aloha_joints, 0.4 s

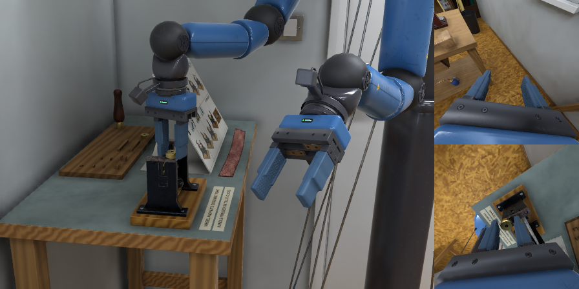R joints -39 40 56 0 -96 169, 532 145 162, -1 0 -100, 76 -65 0, 33. L joints 42 -9 119 0 -55 167, 432 532 231, 61 55 -57, 55 -81 -18, 66. Torso joints 845. Base. Camera 660 1135 514, -21 -92 -32, -98 22 1
[0.735, -0.158, 2.080, 0.006, -0.962, 2.909, 0.70, -0.673, 0.690, 0.973, 0.003, -1.668, 2.947, 0.35, 0.845, 0.000, 0.000, 0.000]

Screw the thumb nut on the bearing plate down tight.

[0.735, -0.158, 2.080, 0.006, -0.962, 2.910, 0.70, -0.674, 0.693, 0.967, 0.000, -1.667, 2.374, 0.35, 0.845, 0.000, 0.000, 0.000]
